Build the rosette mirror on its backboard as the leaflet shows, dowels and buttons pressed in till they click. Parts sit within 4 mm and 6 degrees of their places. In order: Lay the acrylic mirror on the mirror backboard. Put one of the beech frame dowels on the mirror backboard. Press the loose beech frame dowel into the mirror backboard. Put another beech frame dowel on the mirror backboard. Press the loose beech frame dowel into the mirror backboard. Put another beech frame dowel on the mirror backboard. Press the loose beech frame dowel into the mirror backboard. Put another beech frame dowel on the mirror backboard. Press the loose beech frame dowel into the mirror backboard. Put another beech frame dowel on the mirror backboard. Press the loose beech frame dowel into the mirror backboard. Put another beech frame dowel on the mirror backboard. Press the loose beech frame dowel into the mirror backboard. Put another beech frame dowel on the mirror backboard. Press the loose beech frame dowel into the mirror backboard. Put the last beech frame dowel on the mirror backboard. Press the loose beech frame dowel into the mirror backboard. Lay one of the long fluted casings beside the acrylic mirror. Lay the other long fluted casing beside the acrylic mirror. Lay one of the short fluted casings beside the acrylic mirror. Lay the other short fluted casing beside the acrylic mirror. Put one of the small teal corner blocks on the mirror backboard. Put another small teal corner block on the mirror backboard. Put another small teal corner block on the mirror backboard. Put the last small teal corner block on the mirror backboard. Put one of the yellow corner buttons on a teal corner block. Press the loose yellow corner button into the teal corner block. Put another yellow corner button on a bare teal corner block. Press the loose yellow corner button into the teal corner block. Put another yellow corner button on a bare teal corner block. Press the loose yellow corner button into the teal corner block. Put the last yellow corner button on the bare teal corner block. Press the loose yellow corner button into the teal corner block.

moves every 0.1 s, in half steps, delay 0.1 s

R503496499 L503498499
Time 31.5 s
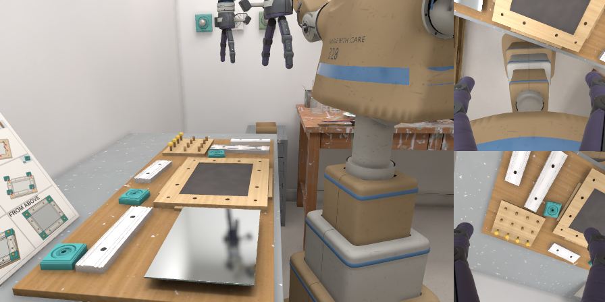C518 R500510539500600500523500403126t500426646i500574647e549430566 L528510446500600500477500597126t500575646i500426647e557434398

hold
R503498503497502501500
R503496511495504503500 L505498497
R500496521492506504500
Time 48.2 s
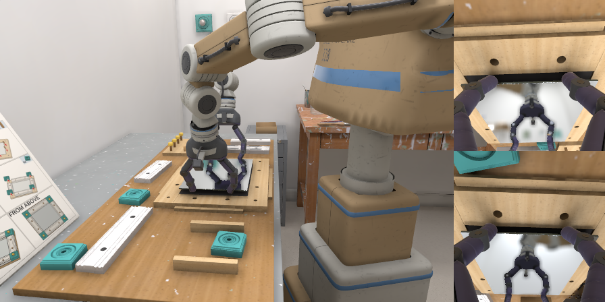C518 R496582489496596472599500485076t500454646i500546647e515487553 L487582427504596528401500514076t500547646i500454647e519493370

R501500490497498501500 L506502508
hold
Li500500501
hold
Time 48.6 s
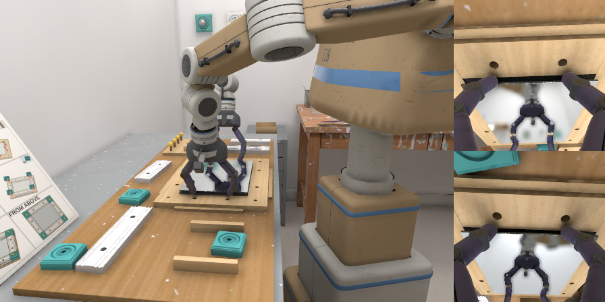C518 R496583489496596471599500486076t500454646i500546647e515488553 L487583427504596528401500514076t500547646i500454647e519493370

hold
L505494506
hold
R501494490 Li500500499
R501494490
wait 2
R501494490
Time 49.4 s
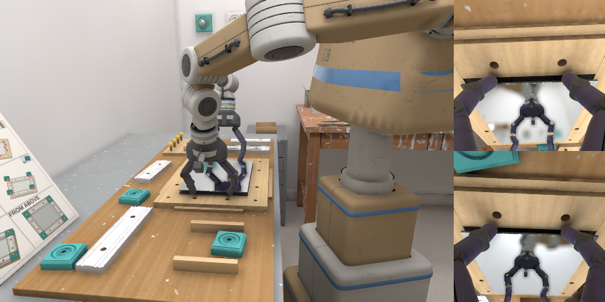C518 R496583488496596471599500486076t500454646i500546647e514488553 L487583427504596528401500514076t500547646i500454646e519493370

L505496506
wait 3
Lt500500499
R502496492500500500500 L505496504
R502496494
R501494496 L504496501
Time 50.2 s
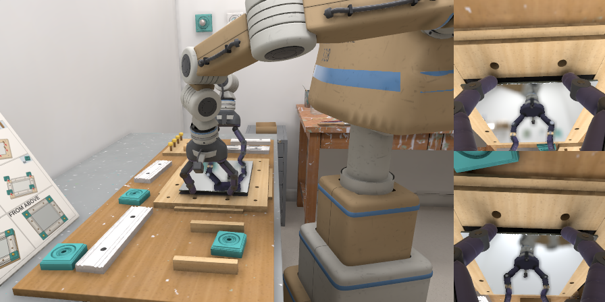C518 R496583488496596472599500485075t500454646i500546647e514488552 L487583427504596528401500514076t500547645i500454646e519493369

R503494497
R503496497 L504496501t500500501i500500501
R503496499i500499500
L503496499
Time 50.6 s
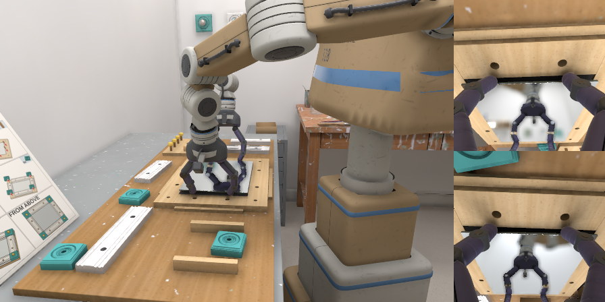C518 R496583488496596472599500486075t500454646i500545647e514488552 L487583427504596529401500514076t500547646i500454647e519493369

R503496499
L503496497
R502496501
R503496503 L502498494
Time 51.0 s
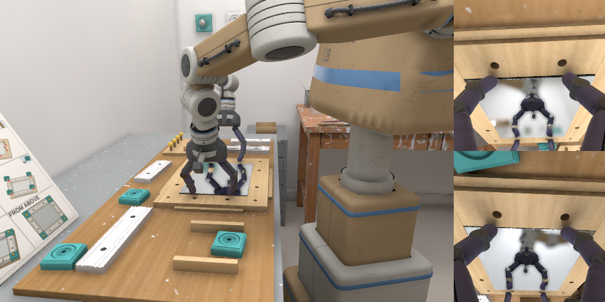C518 R496583488496596471599500486074t500454646i500545647e515488553 L487582427504596529401500515076t500547646i500454647e519493369

R503498505i500501500 L502498492
R503498503t500498500i500502500 L502498492t500501500i500499499
R504498501t500497500i500503500 L502496494t500502500i500498499
hold
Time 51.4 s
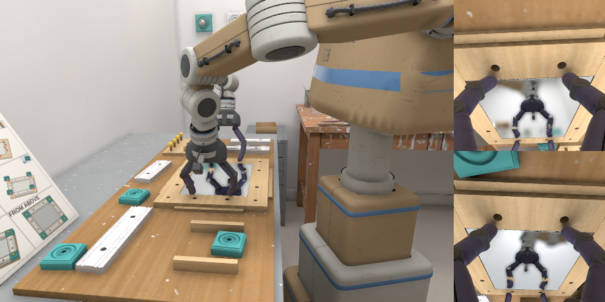C518 R496583489496596471599500486076t500453646i500546647e515488554 L487583426504596529401500515077t500547646i500454647e519493368

hold
R503496499
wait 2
L504498495
R502496494 L504498493
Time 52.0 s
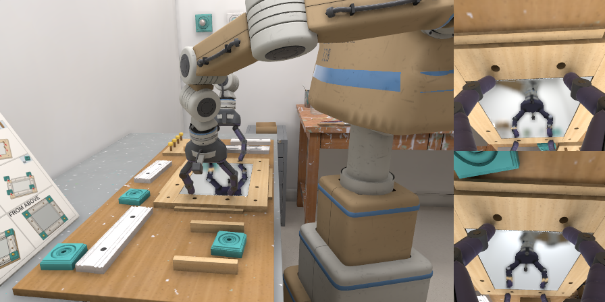C518 R496583490496596471599500486080t500451646i500548647e515488554 L487582426504596529401500515080t500548646i500452646e519493368

hold
hold
L504498499
hold
R503492499 L503492499
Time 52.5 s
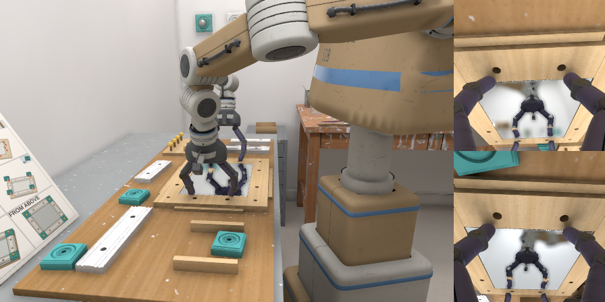C518 R496583489496596471599500486080t500451646i500548647e515488553 L487583425504596529401500515080t500548646i500452646e519493367

R503478499 L503474497
R498464508t500510500i500491500 L505456489500498500500
R481456528504500501500t500512500i500489500 L512440468498492499500e496458465
R466458548506500500500t500511500i500489500 L520436443494486500500
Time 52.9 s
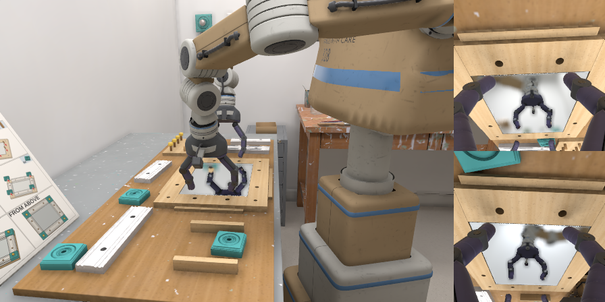C518 R496579490496596471599500486077t500453646i500546647e516486555 L488578424504596529401500514080t500548646i500452646e519490365

R452470567509500499500t500511500i500488500 L527448418492482500500
R445486575511500497500t500512500i500488500 L531464405492478500500
R442494578511500499500t500512500i500488500 L533470399490476499500
R445500577511500499500t500513500i500487500e494490494 L534476397489476496500
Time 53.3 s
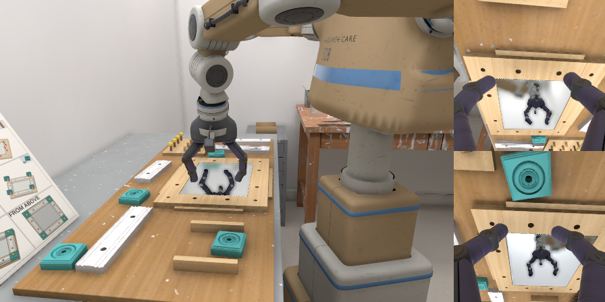C518 R486573504497597477599500486047t500469646i500532647e519481558 L492567408499597524400499501080t500548646i500452646e521482348

R450506575511500499500t500502499i500497499e487490488 L534478397489476496500
R458512562510500501500t500502499i500497499 L534478395490476497500
R473516540t500502500i500497500 L534478395490476497500e542468438
R486516519504500501500t500504500i500497500 L534478397489476495500e541462448
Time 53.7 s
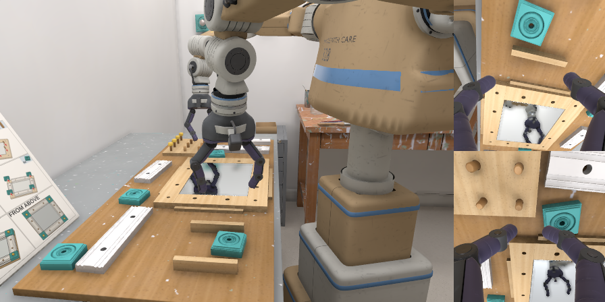C518 R474575521498599484599500486029t500477646i500523646e518481556 L499562384496599516402499480080t500548646i500452646e531476327

R496508507 L534476395489476495500e547460450
Rt500502500i500498500 L532476395489476495500e548464454
Rt500501500 L532480397489476495500e549474457
Rt500502500i500498500 L531478401491476495500e549472465
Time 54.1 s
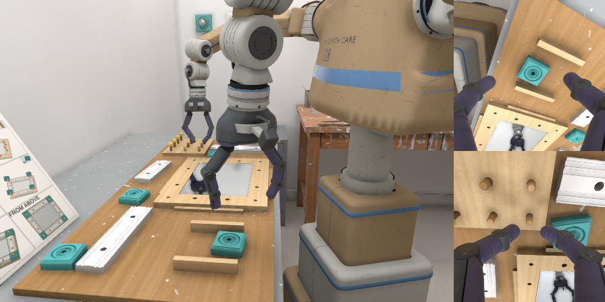C518 R473577523498599484599500486022t500481646i500520646e517481556 L506557361496600507407499463080t500548646i500452646e543469316

Rt500501500 L529480406492478493500e545476470
Ri500498500 L525482418492480493500e537486476
Rt500501500 L521486439493486496500
Rt500500501 L514490462494492498500
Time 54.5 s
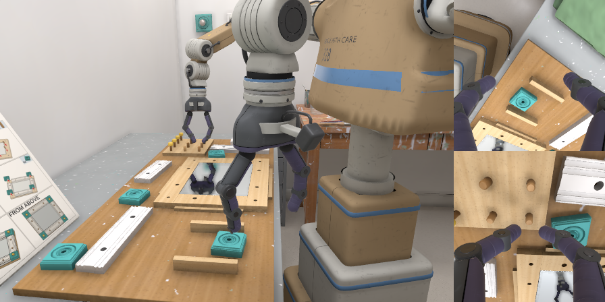C518 R473577523498599485599500486020t500482646i500518646e517481555 L511554343499600502414500449080t500548646i500452646e551465310

Rt500500501i500499500 L507494483498496499500
Rt500499500
Rt500500499
hold
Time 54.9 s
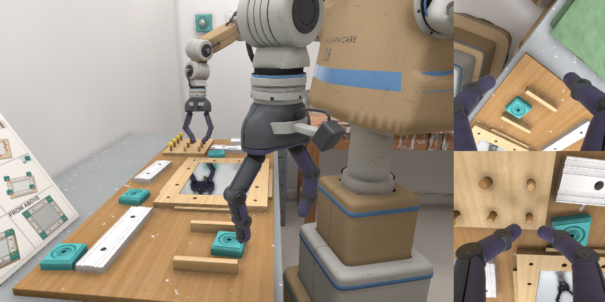C518 R473577523498599485599500486018t500482646i500517646e517481555 L512553338500600501416500446080t500548646i500452646e553465308

hold
hold
L502498501
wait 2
R502504501 L502498501
R502512501
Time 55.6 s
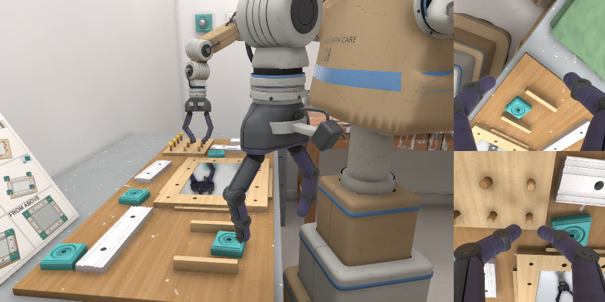C518 R472577523498599485599500486018t500483646i500517646e517481555 L512553338500600500416500446080t500548646i500452646e553465308

R503518499
R503522499502502501500
R502520501
R502514501500500500500
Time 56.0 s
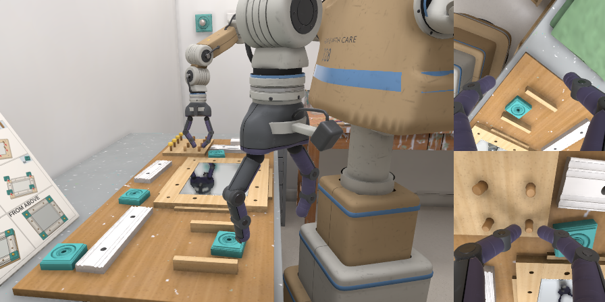C518 R472583523498599485599500485018t500482646i500517646e516484554 L512553338500600500416500446080t500548646i500452646e553465309

hold
hold
Rt500504500i500495500
hold
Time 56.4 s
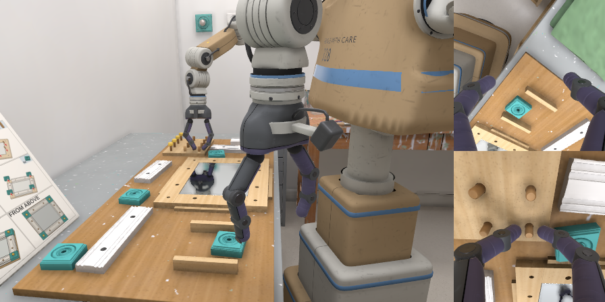C518 R473584523498599485599500485017t500483646i500516647e516485554 L512553338500600500416500446080t500548646i500452646e553465308

Rt500504500i500495500
Rt500504500i500495500
Rt500504500i500495500
Rt500502500i500499500
Rt500503498i500494497
